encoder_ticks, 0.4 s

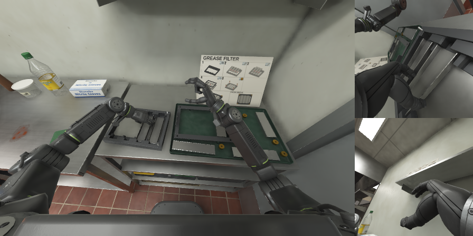R joints 19 27 -23 108 136 -24 -66, 521 -42 269, 31 94 -14, 42 0 91, 60, tips 13 3 105, 20 75 105, 6 76 105, -8 34 55, -18 33 50. L joints 44 44 -50 86 90 -65 -83, 539 182 26, 30 -5 -95, 17 99 0, 57, tips 12 -5 104, 20 -73 105, 6 -77 105, -8 -35 47, -18 -35 43. Torso joints 788. Base. Head 0 50. Camera 131 1 573, 63 0 -77, 0 -100 0
2262,2354,1790,3278,3599,1778,1302,60,13,3,105,20,75,105,6,76,105,-8,34,55,-18,33,50,2543,2547,1482,3022,3075,1305,1104,57,12,-5,104,20,-73,105,6,-77,105,-8,-35,47,-18,-35,43,788,0,0,2048,2048,2622

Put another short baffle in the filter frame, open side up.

2262,2354,1790,3278,3599,1779,1303,60,13,3,105,20,75,105,5,75,105,-8,34,55,-18,33,49,2612,2580,1497,3092,3098,1241,1189,55,13,-6,104,20,-73,105,5,-73,105,-8,-34,52,-18,-34,46,788,0,0,2048,2049,2622
